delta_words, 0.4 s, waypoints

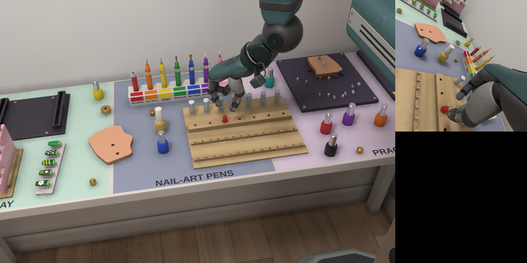R 36 604 736, 0 100 0, -86 0 51, 11, tips 15 28 124, 15 65 125, 6 43 74. Base. Camera 674, -3 68 73, 100 5 0

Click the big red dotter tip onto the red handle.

R left 1 down 37 near 2 tipaway 0 open 1t500500500i500500500m500500500
